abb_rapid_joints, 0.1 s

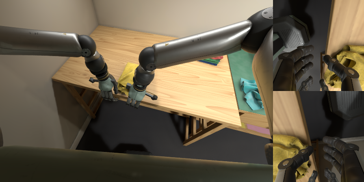R joints 100 12 -112 109 -57 -2 20, 438 41 30, 4 19 -98, -97 25 0, 22, tips 0 -21 145, 23 19 146, 0 19 146, -23 19 147. L joints 101 41 -117 112 -60 8 -35, 467 155 31, -6 -19 -98, 97 -25 -1, 22, tips 0 21 145, 23 -19 147, 0 -19 146, -23 -19 147. Torso joints 661. Base. Head 4 56. Camera 126 6 595, 55 4 -83, 7 -100 0
T_ROB_R: MoveAbsJ [99.6,12.2,-112.4,109.3,-57.0,-1.6,20.0], vmax, fine, tool0;
T_ROB_R: g_MoveTo 21.5;
T_ROB_R: Set_thumb [0.0,-20.6,144.9];
T_ROB_R: Set_index [23.0,19.1,146.2];
T_ROB_R: Set_middle [0.0,18.6,146.3];
T_ROB_R: Set_ring [-23.0,19.2,146.6];
T_ROB_L: MoveAbsJ [101.5,41.3,-116.8,112.2,-59.7,7.8,-34.5], vmax, fine, tool0;
T_ROB_L: g_MoveTo 21.9;
T_ROB_L: Set_thumb [0.0,20.6,144.9];
T_ROB_L: Set_index [23.0,-19.1,146.5];
T_ROB_L: Set_middle [0.0,-19.0,146.1];
T_ROB_L: Set_ring [-23.0,-19.0,146.5];
Set_torso [660.5];
Set_base [0.0,0.0,0.0];
Set_head [3.9,56.0];

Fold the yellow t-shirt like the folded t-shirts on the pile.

T_ROB_R: MoveAbsJ [100.1,12.5,-112.4,109.9,-57.0,-1.5,18.7], vmax, fine, tool0;
T_ROB_R: g_MoveTo 24.7;
T_ROB_R: Set_thumb [0.0,-22.6,144.9];
T_ROB_R: Set_index [23.0,21.1,146.2];
T_ROB_R: Set_middle [0.0,20.6,146.3];
T_ROB_R: Set_ring [-23.0,21.2,146.6];
T_ROB_L: MoveAbsJ [102.1,41.2,-116.8,113.0,-60.1,7.0,-34.9], vmax, fine, tool0;
T_ROB_L: g_MoveTo 25.1;
T_ROB_L: Set_thumb [0.0,22.6,144.9];
T_ROB_L: Set_index [23.0,-21.1,146.5];
T_ROB_L: Set_middle [0.0,-21.0,146.1];
T_ROB_L: Set_ring [-23.0,-21.0,146.5];
Set_base [0.2,-0.1,0.0];
